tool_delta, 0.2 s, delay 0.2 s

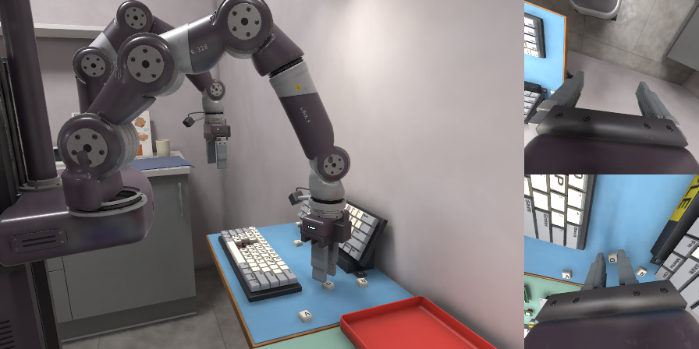R 118 336 595, -1 100 1, 69 0 72, 24. L -149 192 1031, 0 100 0, -44 0 90, 94. Base. Camera 369, 0 22 98, 100 2 0

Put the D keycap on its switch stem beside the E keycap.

R492501501500499507500 L500500500 B500500500
